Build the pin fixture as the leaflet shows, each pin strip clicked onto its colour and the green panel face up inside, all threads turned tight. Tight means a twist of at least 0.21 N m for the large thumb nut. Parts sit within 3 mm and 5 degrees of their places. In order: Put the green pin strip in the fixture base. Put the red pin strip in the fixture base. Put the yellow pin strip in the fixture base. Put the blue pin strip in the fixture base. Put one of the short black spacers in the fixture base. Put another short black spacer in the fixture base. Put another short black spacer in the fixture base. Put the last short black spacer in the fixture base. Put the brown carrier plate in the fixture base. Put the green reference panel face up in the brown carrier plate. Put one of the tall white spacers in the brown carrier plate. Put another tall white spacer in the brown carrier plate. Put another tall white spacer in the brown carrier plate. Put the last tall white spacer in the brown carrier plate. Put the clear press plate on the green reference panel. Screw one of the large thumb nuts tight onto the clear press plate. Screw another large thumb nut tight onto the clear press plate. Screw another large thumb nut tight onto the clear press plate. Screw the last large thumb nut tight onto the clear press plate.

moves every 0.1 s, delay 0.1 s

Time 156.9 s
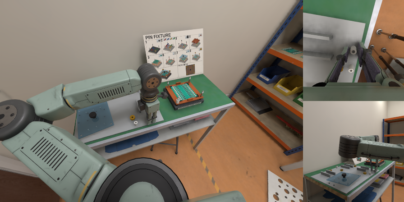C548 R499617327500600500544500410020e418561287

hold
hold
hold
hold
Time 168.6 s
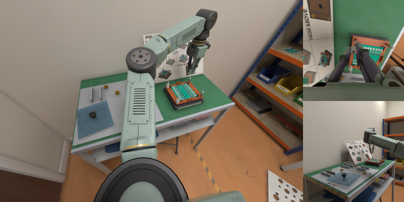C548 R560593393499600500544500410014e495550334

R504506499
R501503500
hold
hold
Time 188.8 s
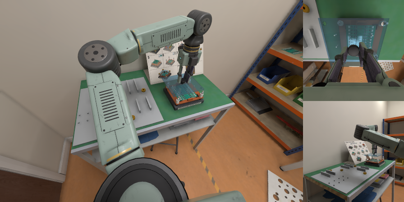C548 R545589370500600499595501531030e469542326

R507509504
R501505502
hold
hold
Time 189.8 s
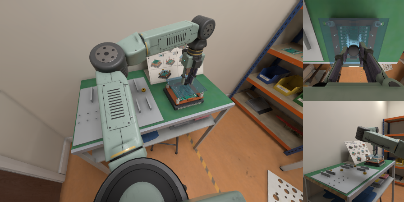C548 R548593372500600500595500531030e470544327

R500507499
R500507500
R499505500
hold
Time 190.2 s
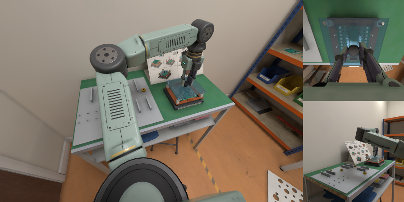C548 R548596371500600500595500531030e470545327

hold
hold
R500502501
R501504501
R501506501
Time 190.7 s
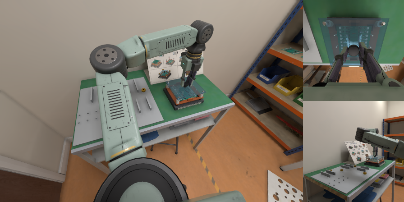C548 R548597372500600500595500531030e470546328

R500505500
R500505500
R500505500
hold
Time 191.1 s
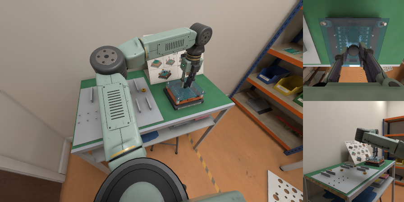C548 R549599372501600500595499531030e469547328

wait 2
R500502500
R500500500
R500497500
R500494500
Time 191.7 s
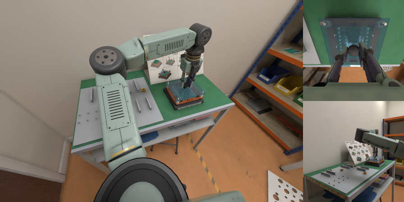C548 R548599372501600500595499531030e469546328

R500492500
R500493500
hold
hold
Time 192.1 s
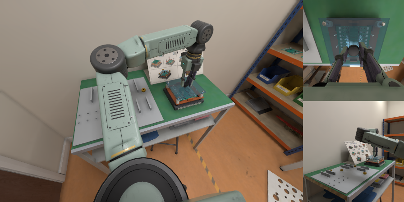C548 R548596372500600500595500531030e470545328

hold
R500502499
R500504499500501500500
R500505500
R500505501
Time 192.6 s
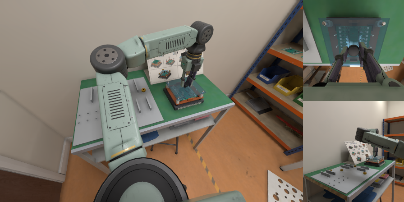C548 R548598372500600500595500530030e470546328

hold
R499502500
R498502499501500499500
hold
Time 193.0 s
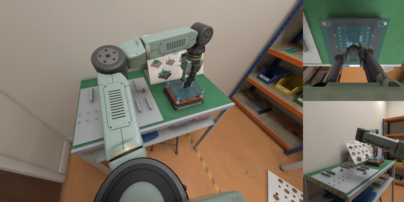C548 R548598372499600499595501530030e470546328

R500502498
R501500498
R501499499
R501499500
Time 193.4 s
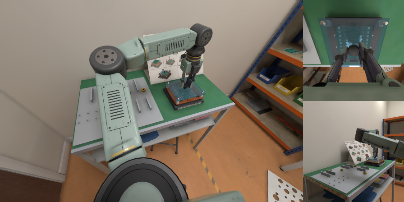C548 R548599371500600500595500531030e469546328

R501499501
R500499501
R499501501
R499503500
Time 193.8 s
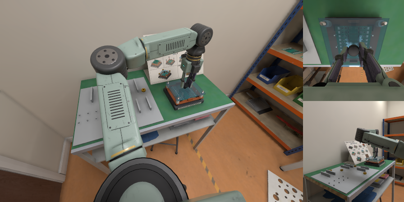C548 R548599372500600500595500530030e470546328

hold
R500501499
hold
hold
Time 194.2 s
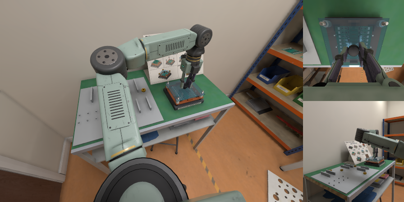C548 R548600371500600500595500530030e470547328

R500501500500500500510
R500501500500500500508
hold
hold
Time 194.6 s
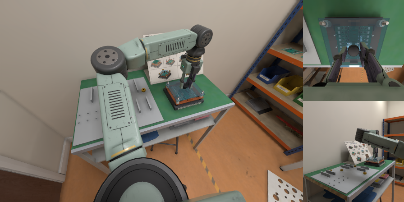C548 R548600371499600500595501530038e470547328

R500496500
R500491500
R499481500
R499470500
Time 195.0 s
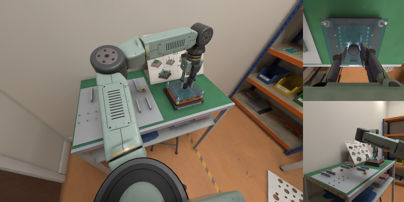C548 R548596371500600500595500530038e470545327

R494466501500498500500
R486471503500496500500
R475483505500493500500
R464492507500490500500
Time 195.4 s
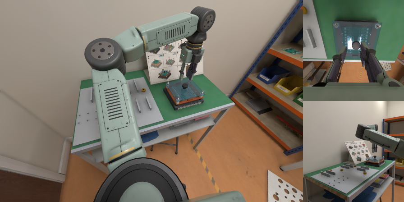C548 R543585373500600500594500535038e468540324

R454499509500487500500
R446504510500485500500
R443512511499484500500e464509484
R442521511499484500500
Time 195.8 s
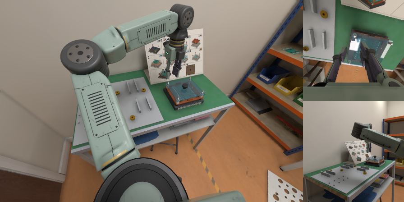C548 R522586376500600500584500554038e454541318

R441531511500484500500
R443537510500484500500
R448538509500485501500
R456536508500487501500
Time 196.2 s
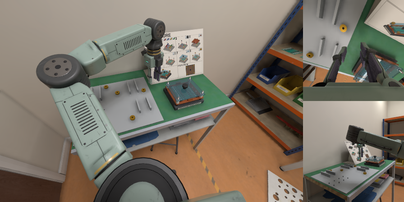C548 R499600381500600500570500571038e441547311

R467528506500491500500
R478519504500494500500
R488510503
R496504501
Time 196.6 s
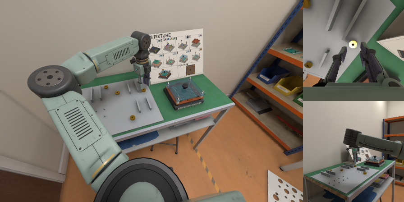C548 R489609382500600499563500578038e436551309

hold
hold
hold
R500504500500499500497
R500508500
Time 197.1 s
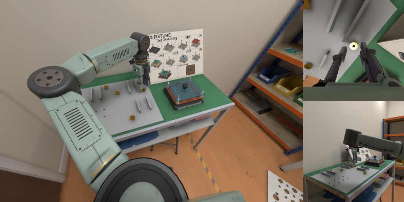C548 R488609382500600500563500578038e436552309

R500515500
R500519500
R500517500
R500512500
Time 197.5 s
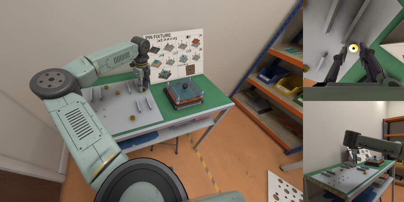C548 R488616382500600499562500578035e436555309

R500506500
hold
hold
hold
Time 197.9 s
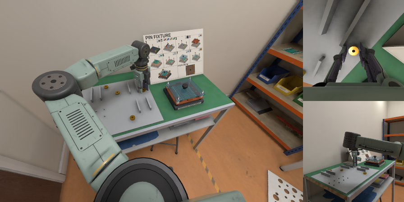C548 R488618382500600500562500578035e435555309

R500500500500500500465
hold
hold
hold
hold
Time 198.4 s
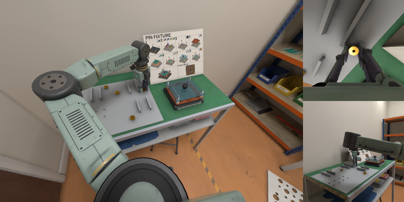C548 R488618383500600500562500578026e435555309

hold
hold
hold
R500496500
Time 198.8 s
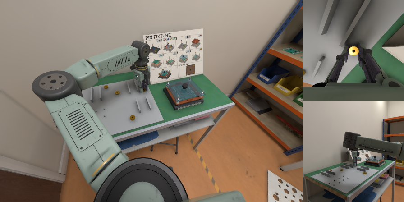C548 R488618383500600500562500578025e435555309

R500490500
R501479500
R501467499
R506459496500498500500
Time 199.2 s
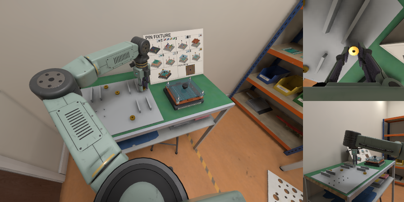C548 R489610382500600500562500578025e436551309

R513455491500494500500
R524459485500490500500
R533471478500486500500e509482499
R541483472499483500500e508494504
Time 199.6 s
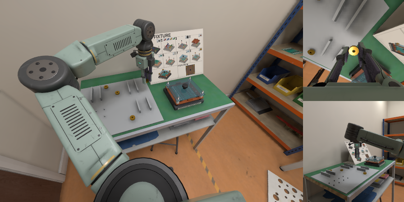C548 R497594377500600500552500586025e439542307

R547493468499480500500e509500508
R549499467499480500500e512495508
R550500465500479500500e513501512
R548500467500480499500e515502514
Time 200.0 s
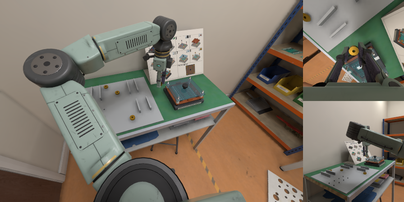C548 R517592363499600500525500597025e444541311

R546501469500480499500e518496512
R539502474499483499500e518491509
R530505479499487499500
R518508487499492499500
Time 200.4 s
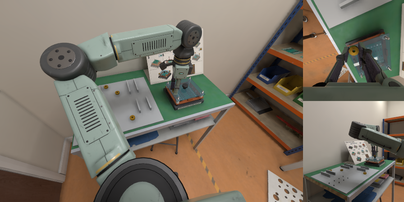C548 R533593352500600500502500600025e451539315

R510509494500496500500
R504506498
hold
hold
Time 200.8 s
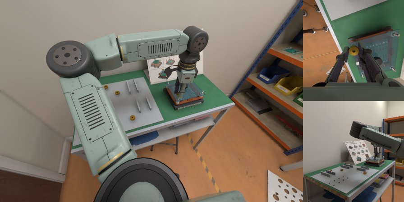C548 R536596350500600500498500600025e452539316

hold
R499501500
R499503499
R499506499
R500507500
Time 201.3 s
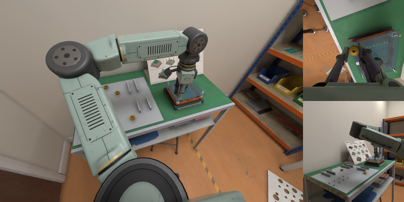C548 R536597350500600500498500600025e452539316

R500510500
R500512500
R499510500
hold
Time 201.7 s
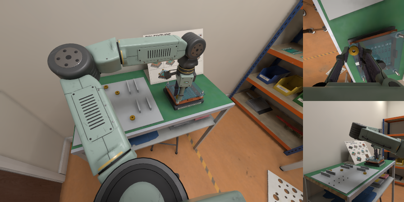C548 R536601350500600500498500600025e452541317

hold
R499502500500514500500
R499502500500530500500
R499502500500546500500
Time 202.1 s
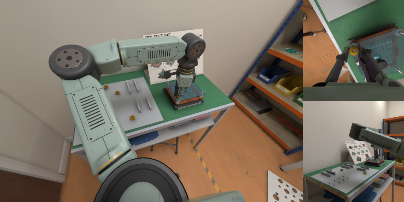C548 R536601350500600500518500598025e451543317

R499502501500554500500e498522508
R499502501500559500500
R499502501500560500500
R499502501500561500500
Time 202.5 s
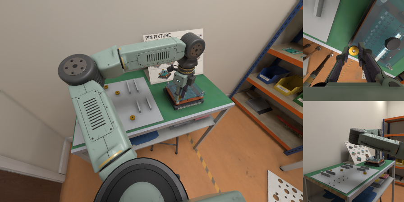C548 R536601350500600500582500557025e451550320

R499502501500561500500
R499502501501560500500
R500502501501560500500e500504501
R500502501500561500500
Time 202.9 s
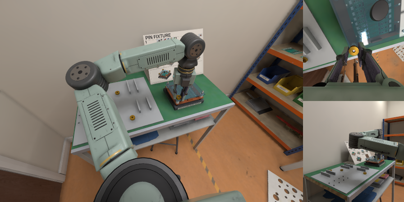C548 R536601350500600500597500476025e451555322

R500502501500561500500e500497499
R500502500500561500500e499499499
R500502500500560500500
R500502500500560500500e500500500
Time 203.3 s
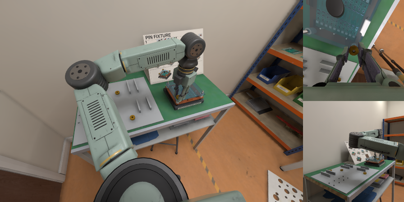C548 R536600350500600500546500411025e451555322

R500502500500560500500
R500502500500561500500e500503501
R500502500500561500500e499498499
R500502499501560500500
